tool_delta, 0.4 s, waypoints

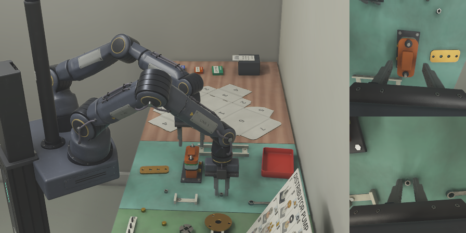R 129 1033 1484, 0 100 0, 100 0 -9, 23. L 32 925 1633, -1 100 0, -100 -1 9, 65. Base. Camera 1911, -1 45 89, 100 3 0

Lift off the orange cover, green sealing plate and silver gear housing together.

R500500500 L499498563501499501500 B500500500
